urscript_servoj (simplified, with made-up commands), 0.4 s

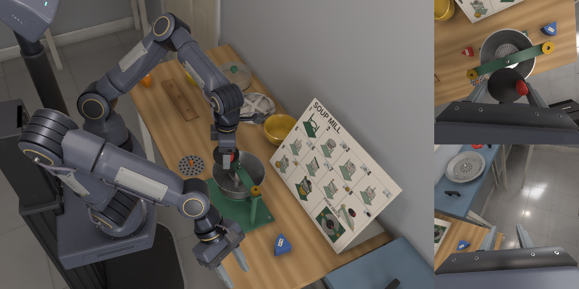R joints 45 -17 12 121 136 -39 50, 308 -491 304, 29 -50 -82, -86 -51 0, 42. L joints -17 53 51 80 131 -86 60, 403 -106 260, 0 0 -100, -26 -96 0, 78. Torso joints 537. Base. Camera 152 -863 1225, 19 63 -76, 96 -28 0
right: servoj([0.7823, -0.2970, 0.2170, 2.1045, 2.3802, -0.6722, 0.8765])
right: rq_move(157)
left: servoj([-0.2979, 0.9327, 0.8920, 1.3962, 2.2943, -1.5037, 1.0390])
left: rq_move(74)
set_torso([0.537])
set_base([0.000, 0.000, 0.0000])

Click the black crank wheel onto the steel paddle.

left: servoj([-0.3007, 0.9582, 0.8795, 1.3516, 2.2806, -1.5105, 1.0092])
left: rq_move(97)
set_base([0.000, 0.000, 0.0001])
